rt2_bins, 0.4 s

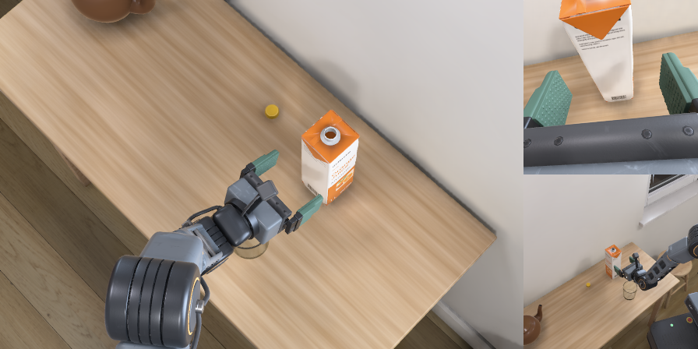R 441 -345 924, 33 -90 -28, -94 -35 2, 94. Camera 2 -186 2253, 33 -8 -94, -36 -93 -5

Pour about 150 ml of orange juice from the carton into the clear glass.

0 131 123 118 128 125 131 0
